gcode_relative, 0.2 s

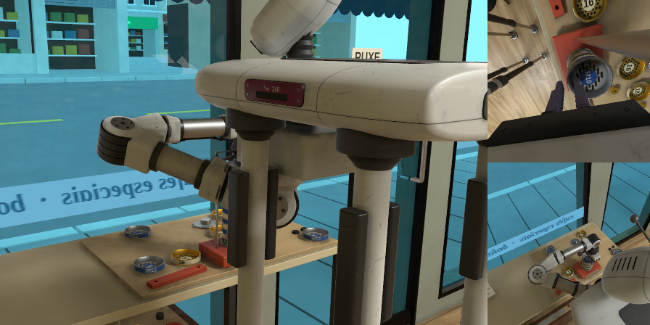R 502 -116 165, -1 0 -100, 100 0 -1, 20. Base. Camera -591 682 583, 79 -57 -21, -58 -81 1

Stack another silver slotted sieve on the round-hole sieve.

G4 P0
